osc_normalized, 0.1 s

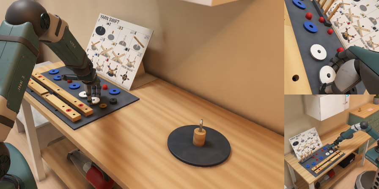R 503 453 24, 0 0 -100, 72 70 0, 45, tips 15 15 124, 24 76 126, 6 75 126. Base. Camera 99 -555 655, 47 73 -49, 84 -54 1

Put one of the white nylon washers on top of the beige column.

[-0.002, -0.003, 0.031, 0.000, 0.000, 0.000, 0.40, 0.000, 0.014, 0.000, 0.000, 0.000, 0.000, 0.000, -0.011, -0.001, 0.000, 0.000, 0.000]
